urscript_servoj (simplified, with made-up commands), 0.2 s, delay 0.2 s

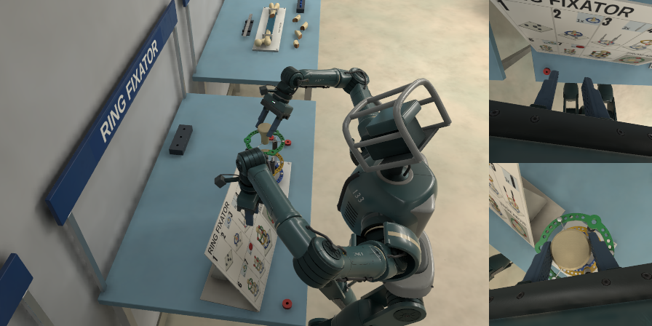R joints 122 77 -97 114 -69 75 -8, 440 -275 257, 40 42 -82, 73 -68 1, 53. L joints 138 36 -111 97 -52 96 46, 411 159 302, 0 0 -100, -16 -99 -1, 36. Torso joints 352. Base. Camera 270 914 1245, 15 -71 -69, -98 -18 -3
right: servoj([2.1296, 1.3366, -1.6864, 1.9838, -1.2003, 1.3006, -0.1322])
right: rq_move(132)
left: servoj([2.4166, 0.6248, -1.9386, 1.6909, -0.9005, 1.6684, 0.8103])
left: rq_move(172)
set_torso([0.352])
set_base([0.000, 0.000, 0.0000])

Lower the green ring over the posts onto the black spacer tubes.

right: servoj([2.0890, 1.3580, -1.7007, 2.0178, -1.2358, 1.2558, -0.1466])
right: rq_move(156)
set_base([0.000, 0.000, 0.0001])
